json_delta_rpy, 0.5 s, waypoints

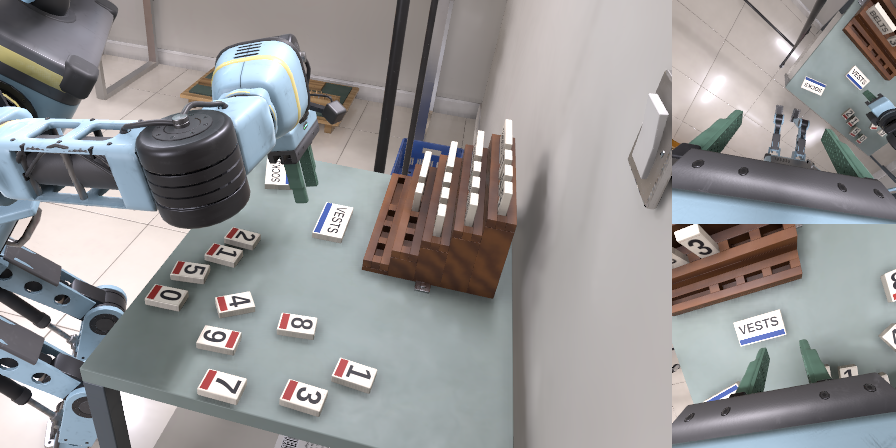R 515 -171 97, 25 -11 -96, -46 -89 -2, 43. L 474 154 384, 0 0 -100, 0 -100 0, 110. Base. Camera 356 -959 594, 22 79 -58, 97 -21 8

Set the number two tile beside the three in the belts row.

{"right": {"position": {"x": -90.7, "y": -12.0, "z": -26.5}, "rotation": {"roll": 17.7, "pitch": 32.3, "yaw": 4.2}}, "left": {"position": {"x": 0.2, "y": 0.0, "z": -0.2}}, "base": {"forward": 0.0, "left": -0.2, "turn_left": 0.0}}
